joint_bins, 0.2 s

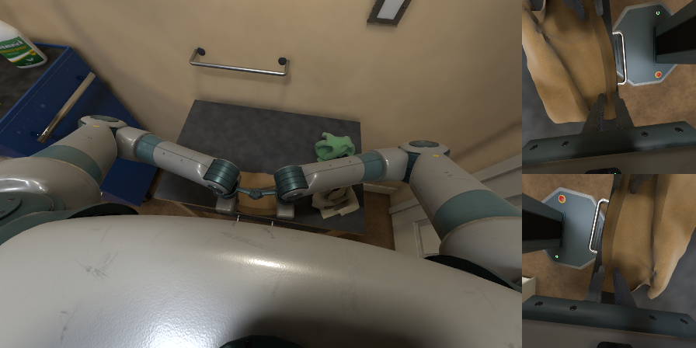R joints 54 20 -103 130 48 -93 17, 297 -35 773, 0 0 -100, 100 9 0, 20. L joints 50 36 -101 138 43 -92 14, 288 135 773, 0 0 -100, -100 0 0, 20. Torso joints 768. Base. Camera 113 10 1470, 41 6 -91, 15 -99 0

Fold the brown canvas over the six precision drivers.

128 128 128 127 127 128 128 35 128 128 128 127 129 128 127 35 128 128 128 128
